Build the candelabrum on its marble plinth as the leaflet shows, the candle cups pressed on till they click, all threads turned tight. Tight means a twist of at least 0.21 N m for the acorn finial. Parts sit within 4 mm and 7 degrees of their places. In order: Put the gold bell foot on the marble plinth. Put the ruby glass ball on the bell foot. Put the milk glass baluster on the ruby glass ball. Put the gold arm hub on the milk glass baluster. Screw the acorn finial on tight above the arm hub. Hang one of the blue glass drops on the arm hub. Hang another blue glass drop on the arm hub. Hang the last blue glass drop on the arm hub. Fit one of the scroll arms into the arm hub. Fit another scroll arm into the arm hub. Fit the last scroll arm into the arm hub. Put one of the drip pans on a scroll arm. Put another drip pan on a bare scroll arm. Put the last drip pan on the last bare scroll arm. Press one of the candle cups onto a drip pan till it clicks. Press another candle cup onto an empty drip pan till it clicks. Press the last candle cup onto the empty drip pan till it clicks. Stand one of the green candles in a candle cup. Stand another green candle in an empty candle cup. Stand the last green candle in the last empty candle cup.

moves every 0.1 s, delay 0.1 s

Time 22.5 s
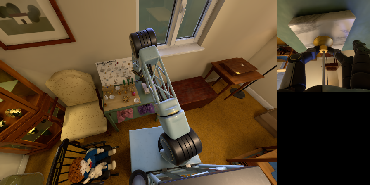C555 R533725439549586509489496599022t500475675i530599675m500521678r470602674e507568369 E493554

Rm500500499
Rt500497500i500505497m500504500r500505497
hold
Rt500497500i500504498m500504500r500504498
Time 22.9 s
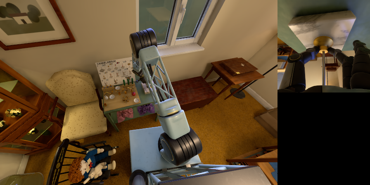C555 R533725438549587509489497599027t500473675i530601674m500523677r470603673e507569369 E493554

Rt500499500i500509494m500502500r500508495
Ri500514490r500513491
Ri500514490r500514489
Ri500513490m500501501r500511491
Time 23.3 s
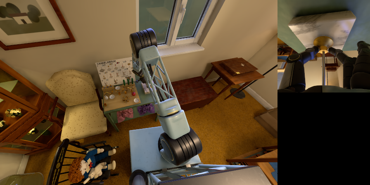C555 R533725438549587509488497599031t500472675i530613666m500526677r470614666e507569369 E493554

Rt500499501i500509493r500507494
Rr500505496
Rt500499500i500503497
R495496499t500497500m500504500
